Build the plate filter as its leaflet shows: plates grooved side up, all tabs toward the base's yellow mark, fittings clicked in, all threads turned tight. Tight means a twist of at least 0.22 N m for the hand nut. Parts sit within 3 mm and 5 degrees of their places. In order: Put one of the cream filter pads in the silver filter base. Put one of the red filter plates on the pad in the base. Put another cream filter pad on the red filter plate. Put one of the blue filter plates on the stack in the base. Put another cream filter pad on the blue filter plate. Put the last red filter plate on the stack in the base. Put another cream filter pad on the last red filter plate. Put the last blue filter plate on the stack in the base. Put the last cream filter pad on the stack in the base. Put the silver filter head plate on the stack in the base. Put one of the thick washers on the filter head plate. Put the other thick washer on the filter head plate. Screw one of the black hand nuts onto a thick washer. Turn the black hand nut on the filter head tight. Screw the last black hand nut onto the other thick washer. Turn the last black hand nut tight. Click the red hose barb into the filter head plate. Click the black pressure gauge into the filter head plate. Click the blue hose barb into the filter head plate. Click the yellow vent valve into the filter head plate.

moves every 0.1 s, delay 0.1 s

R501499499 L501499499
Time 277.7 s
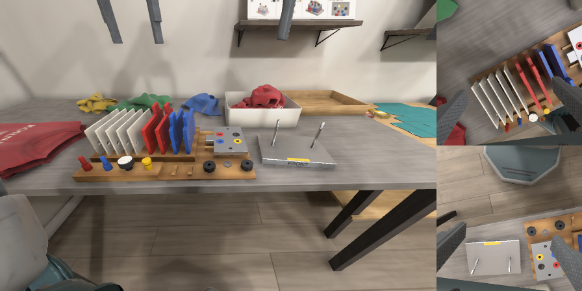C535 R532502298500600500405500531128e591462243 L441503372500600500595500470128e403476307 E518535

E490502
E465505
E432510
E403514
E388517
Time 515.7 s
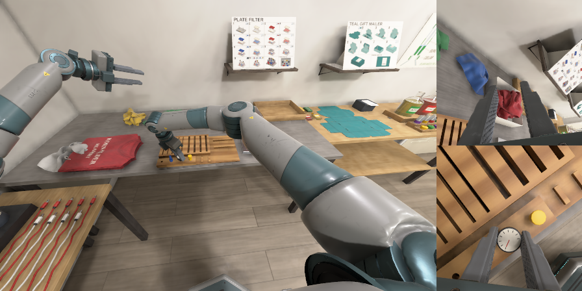C541 R445647389516596520579500438034e514563351 L409553425551535578543411512034e368559292 E482541

R502481500
R507479501
R515477504
R528470509500501500500
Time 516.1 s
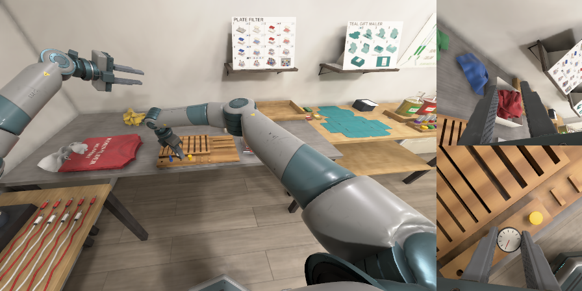C541 R446642390516596521579500438034e515560352 L409553425552535578543411512034e368559292 E482541

R541463515500502500500
R554464519499503500500
R564469522499503500500
R570476524499503500500
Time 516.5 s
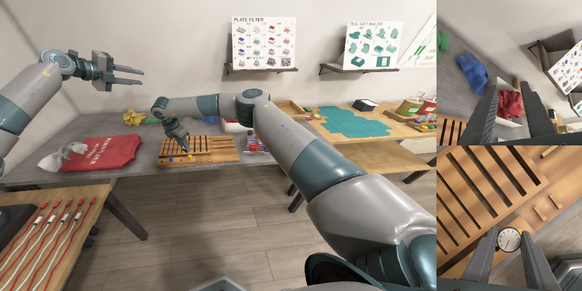C541 R456632394516596521578500437034e527554355 L409553425552535578543411512034e368559292 E482541

R573480526
R574483526500503500500
R575484526
R575484526500503500500
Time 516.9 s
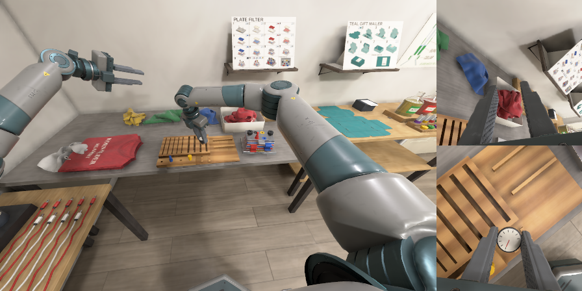C541 R479625403517597520576500435034e547549358 L409553425552535578543411512034e367559292 E482541

R575484526
R575485526500503499500e549492494
R574485526500503499500
R574484527
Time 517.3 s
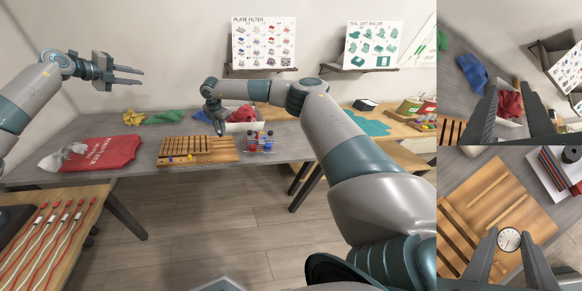C541 R503620412517597519574500433034e566547358 L409553425551535578543411512034e367559292 E482541

R574484527500503500500
R574485527
R573488526500503500500
R570498525
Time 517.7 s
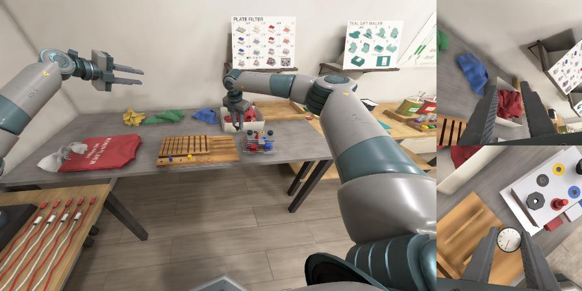C541 R526615421518597518572500431034e581545354 L409553425551535578543411512034e367559292 E482541

R565509523501503499500
R553521518
R540526513
R523524507
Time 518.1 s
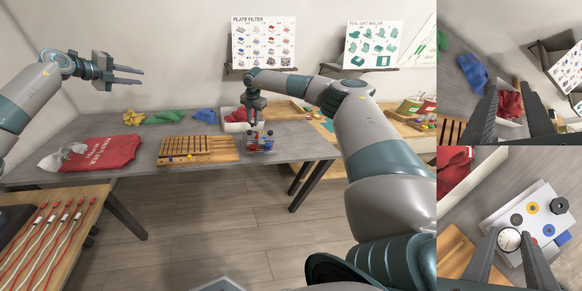C541 R548617429518597518570500429034e590547352 L409553425551535578543411512034e367559292 E482541

R511517503
R503508500
hold
hold
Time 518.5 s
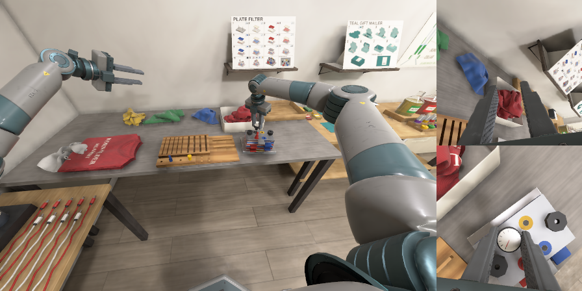C541 R554624432519597518570500428034e593551351 L409553425551535578543411512034e367558292 E482541

hold
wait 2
R498499498
hold
R498498498
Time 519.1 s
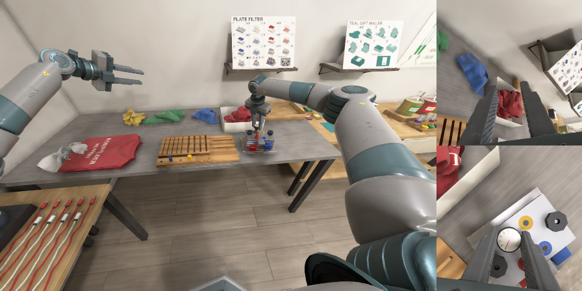C541 R553624431519596518570500428034e593551351 L409553425551535578543411512034e367559292 E482541

hold
hold
R499500499
R499503499500500501500
R500506498
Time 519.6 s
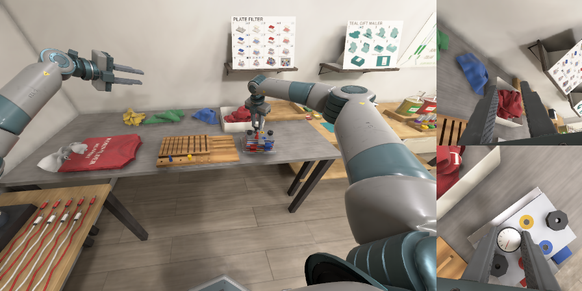C541 R553624431519596518570500428034e592551351 L409553425551535578543411512034e367559292 E482541

R500508498e496503502
R500507498
R500505499
hold
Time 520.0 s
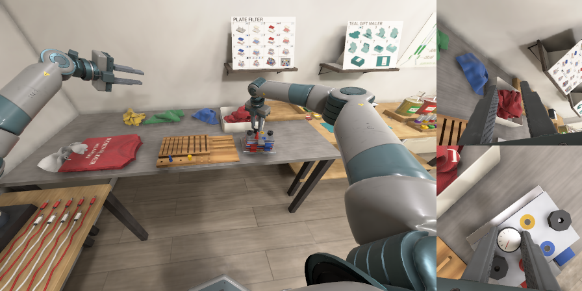C541 R553627431518597518570500428034e593552351 L409553425551535578543411512034e367559292 E482541

hold
R499499498
hold
hold
hold
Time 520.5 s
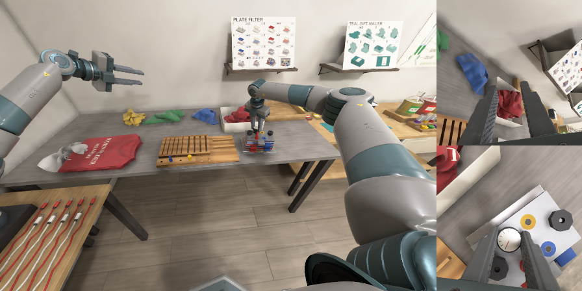C541 R553628431518597518570500428034e593552351 L409553425551535578543411512034e367559292 E482541

R500501499
R500503499
R500507499
R499508498
R500510498
